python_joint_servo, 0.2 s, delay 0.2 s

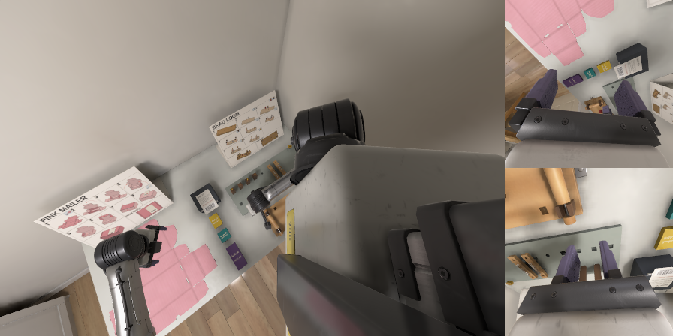R joints -29 23 -31 116 3 -80 88, 147 -177 129, 0 0 -100, 78 63 0, 35. L joints 51 13 -69 87 51 -97 65, 497 4 328, 0 0 -100, 0 -100 0, 94. Torso joints 732. Base. Head -86 69. Camera 164 -56 975, 3 -36 -93, -100 -7 0
right.servo_j([-0.499, 0.403, -0.539, 2.025, 0.051, -1.397, 1.540])
right.gripper.move(0.035)
left.servo_j([0.886, 0.220, -1.202, 1.514, 0.890, -1.686, 1.126])
left.gripper.move(0.094)
torso.move(0.732)
base.move(0.000, 0.000, 0.000)
head.move(-1.502, 1.200)

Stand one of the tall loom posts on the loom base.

right.servo_j([-0.320, 0.485, -0.412, 1.998, 0.283, -1.496, 1.433])
left.servo_j([0.885, 0.220, -1.202, 1.513, 0.890, -1.686, 1.125])
